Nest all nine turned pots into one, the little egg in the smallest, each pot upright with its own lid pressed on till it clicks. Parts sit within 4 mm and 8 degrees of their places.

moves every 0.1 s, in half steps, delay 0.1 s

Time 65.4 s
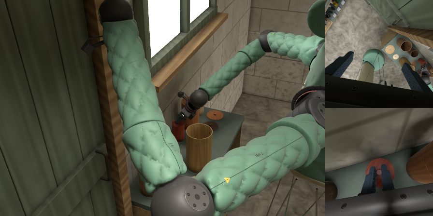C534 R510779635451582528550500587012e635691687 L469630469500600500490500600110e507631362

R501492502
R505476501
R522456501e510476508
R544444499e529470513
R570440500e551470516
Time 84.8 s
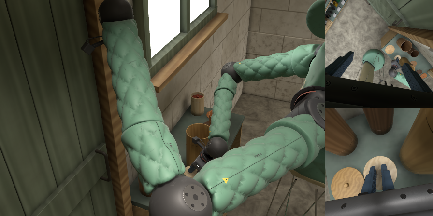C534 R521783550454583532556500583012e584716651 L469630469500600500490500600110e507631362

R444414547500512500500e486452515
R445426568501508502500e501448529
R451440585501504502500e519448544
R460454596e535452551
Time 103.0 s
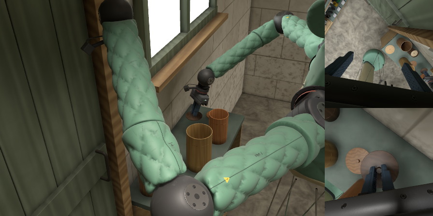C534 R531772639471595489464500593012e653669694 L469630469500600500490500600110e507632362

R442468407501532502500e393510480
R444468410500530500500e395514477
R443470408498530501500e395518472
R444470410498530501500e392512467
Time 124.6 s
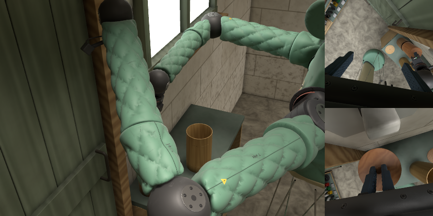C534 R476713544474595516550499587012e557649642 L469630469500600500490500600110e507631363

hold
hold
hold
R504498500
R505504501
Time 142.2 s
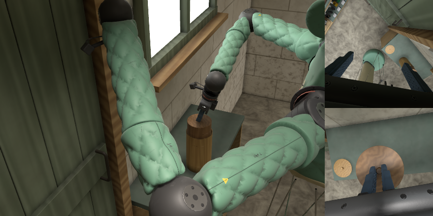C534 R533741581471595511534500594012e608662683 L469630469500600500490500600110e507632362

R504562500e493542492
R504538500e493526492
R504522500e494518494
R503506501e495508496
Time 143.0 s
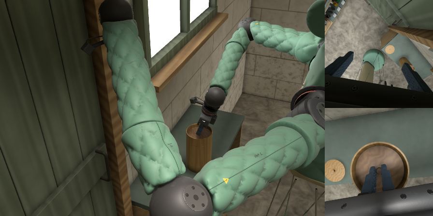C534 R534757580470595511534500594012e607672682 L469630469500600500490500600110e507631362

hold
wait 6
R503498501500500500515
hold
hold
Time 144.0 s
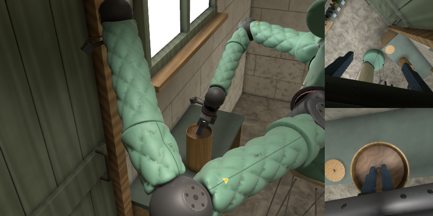C534 R534757580471595511534500594012e607672682 L469630469500600500490500600110e507631362

hold
R503494501
R503482501
R502470499
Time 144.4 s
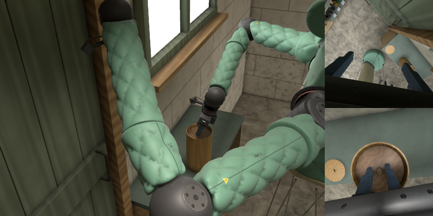C534 R534756580471595511534500594027e607672682 L469630469500600500490500600110e507631362

R499462487500498500500
R492458467498498497500
R483466440498498492500e432486468
R475476419496496489500e408492448
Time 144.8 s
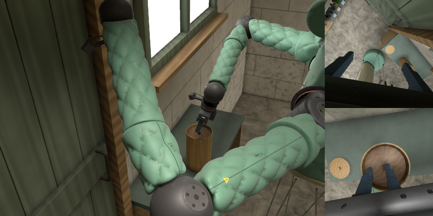C534 R532748576472595510533500594027e604668681 L469630469500600500490500600110e507631362

R468492407496494486500e399502439
R466510404495494487500e401516431
R471538412496494489500
R474556422496494489500
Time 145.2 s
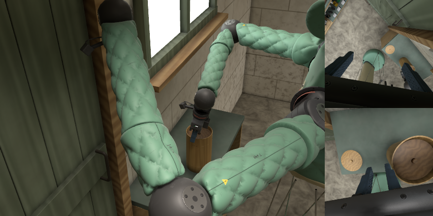C534 R525749557481598506530500595027e584668669 L469630468500600500490500600110e507632362

R480578431497494490500
R478584436497494490500e446564437
R478588441498494492500e451560438
R478588441498492492500e456560438
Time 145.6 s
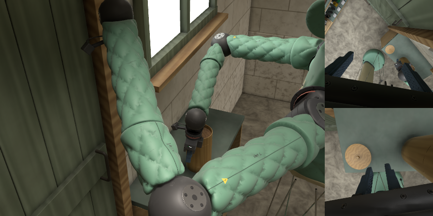C534 R519766542489599503526499597027e571680656 L469630469500600500490500600110e506631363

R480590442498492492500e461564435
R480588442498494492500e464564433
R480582447498494492500e469558437
R484578449496494493500e473554439
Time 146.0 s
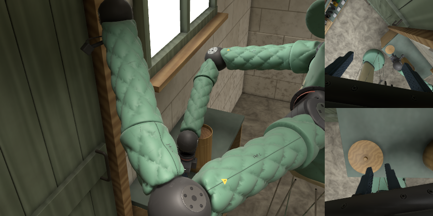C534 R515782531494600502521499598027e563692643 L469630468500600500490500600110e507631362

R486562462497496495500e481546449
R490548468498496497500
R493530481
R497518488
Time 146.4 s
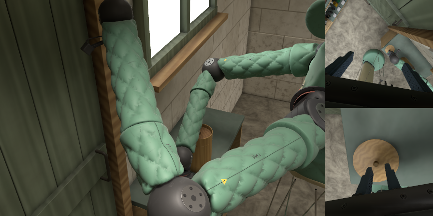C534 R511798521500600500517500599027e559701632 L469630469500600500490500600110e506631363

R501506497500500500500
R502500499
hold
hold
R503508501500500500503
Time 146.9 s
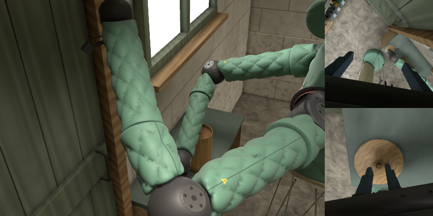C534 R510800520500600500517500599027e558703630 L469630469500600500490500600110e506631363

R503518501
R503518501
R503512501
R503506501
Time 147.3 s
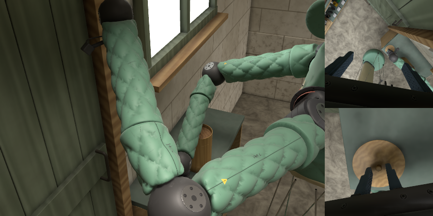C534 R510803521500600500517500599030e558705629 L469630469500600500490500600110e506631363

hold
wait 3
R502496499500500500469
hold
hold
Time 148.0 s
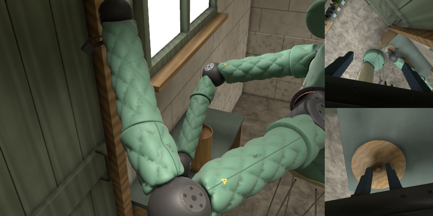C534 R511804521500600500517500599030e559706629 L469630469500600500490500600110e506631363

hold
hold
hold
R501490502
R502474503
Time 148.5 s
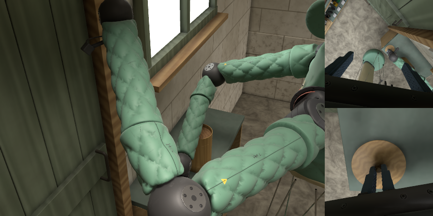C534 R510804520500600500517500599012e559706629 L469630469500600500490500600110e506631363

R504452507e493474509
R511428514e495460519
R514410527e501448532
R516400539e510444543
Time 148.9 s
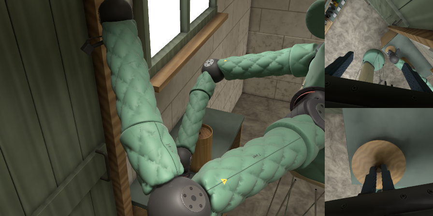C534 R511795522500600500517500599012e558701632 L469630469500600500490500600110e506631363

R519400544e514442547
R523398549e520442549
R522398548e522442548
R523398549e523438547
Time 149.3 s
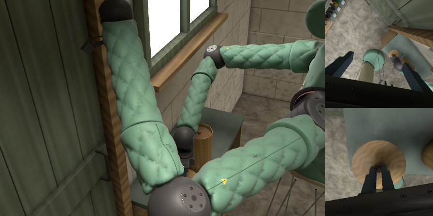C534 R515775531499600500517500599012e562688643 L469630469500600500490500600110e506631363

R523402549
R524404556
R526416563
R532432577
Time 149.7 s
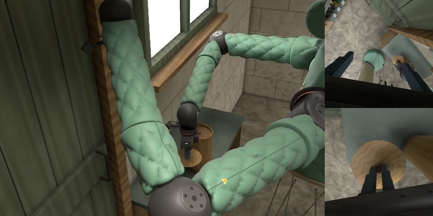C534 R519754541500600500517500599012e569675655 L469630469500600500490500600110e506631363

R537458585e566470560
R540480595e577478563
R541498599e584486562
R540512595
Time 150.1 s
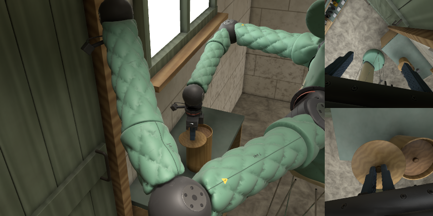C534 R526744559500600500517500599012e584667669 L469630469500600500490500600110e507631363

R535518582
R527518565
R522514548
R515508528
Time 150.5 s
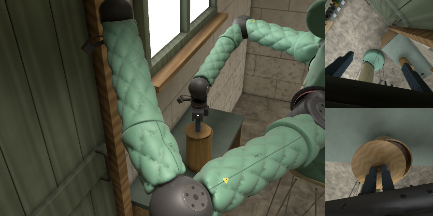C534 R533748576500600500517500599012e601667679 L469630469500600500490500600110e507632362

R509502515
hold
hold
R501498502
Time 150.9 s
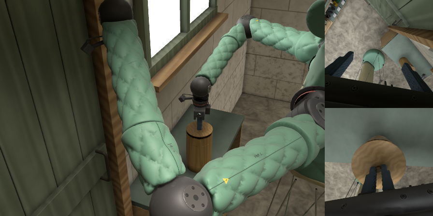C534 R535749580500600500517500599012e605668681 L469630469500600500490500600110e507632362

hold
hold
R504504500
R504510500
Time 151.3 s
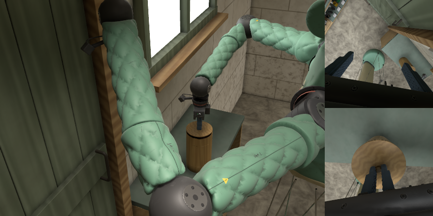C534 R535750580500600500517500599012e605668681 L469630469500600500490500600110e507632362

R503512501e493506497
R503510501e493504497
R503514501e492508495
R503516501
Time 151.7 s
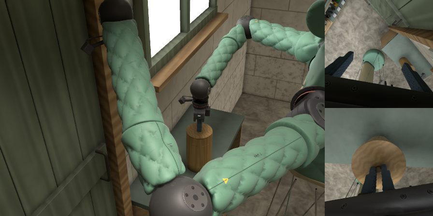C534 R535752580500600500517500599012e605669681 L469630469500600500490500600110e507632362

R504516500
R504512500
R503498501
R503488501
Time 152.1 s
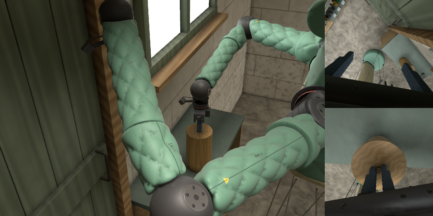C534 R535753580500600500517500599013e605669681 L469630469500600500490500600110e507631362

R503486501
hold
hold
hold
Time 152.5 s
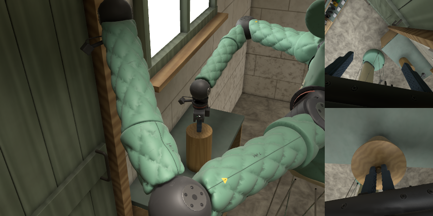C534 R534753580500600500517500599012e605669681 L469630469500600500490500600110e507631362

hold
hold
R503498501
hold
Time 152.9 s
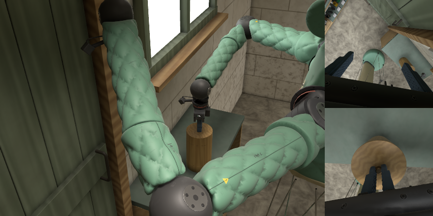C534 R535752580500600500517500599012e605669681 L469630469500600500490500600110e507631362

hold
hold
R503492501500500500527
hold
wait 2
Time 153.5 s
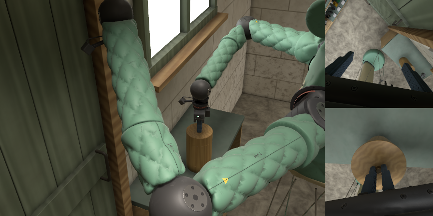C534 R535753580500600500517500599017e605669681 L469630469500600500490500600110e507631362

hold
hold
R503498501
R503484501
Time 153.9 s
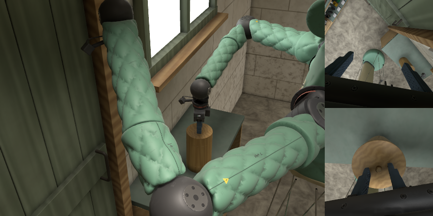C534 R535752580500600500517500599039e605669681 L469630469500600500490500600110e507631362

R504466500
R513444495
R524428490
R539424484e506462506
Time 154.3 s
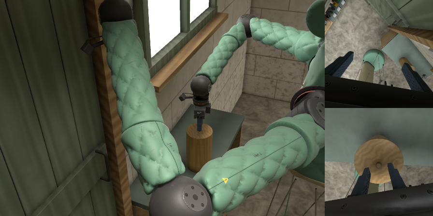C534 R535746580500600500517500599039e606666681 L469630469500600500490500600110e507631362

R548426478e506462506
R548436478e501468502 Le496496505
R541454483500500500500e500478500
R530466487
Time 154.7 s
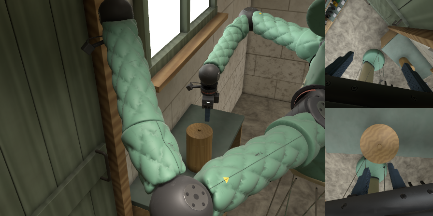C534 R544731576500600500517500599039e608658683 L469630469500600500490500600110e507631362

R520476490
R511490496
hold
hold
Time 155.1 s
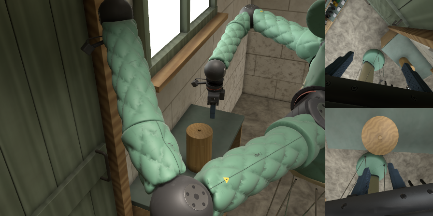C534 R548727573500600500517500599039e608655683 L469630469500600500490500600110e507631362

hold
hold
hold
hold
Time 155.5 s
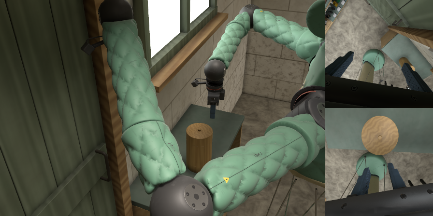C534 R548727573500600500517500599039e608655683 L469630469500600500490500600110e507631362

hold
hold
hold
hold
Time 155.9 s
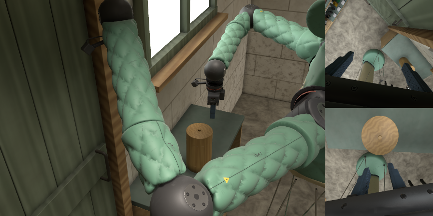C534 R548727573500600500517500599039e608655683 L469630469500600500490500600110e507631362

done
